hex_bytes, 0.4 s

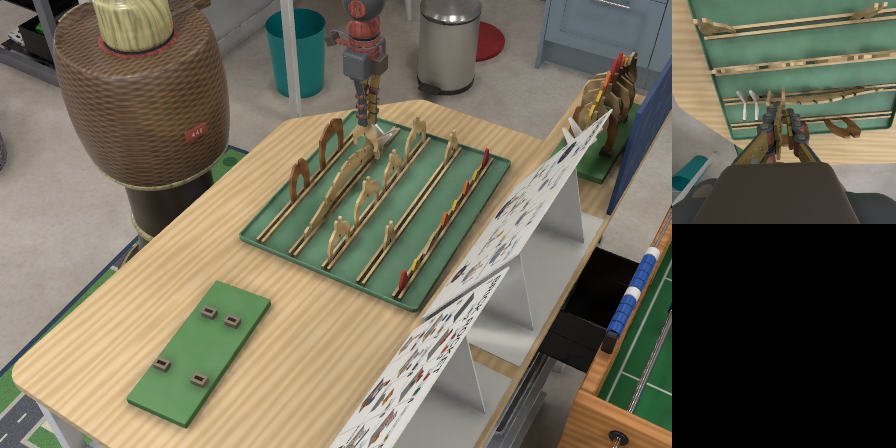R 28 1008 1336, 0 100 0, -54 0 -84, 5. Base. Camera 1171, -2 71 71, 100 3 0

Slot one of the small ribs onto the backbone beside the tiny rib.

7CC7DE92D7F37FF78CFFF800800800
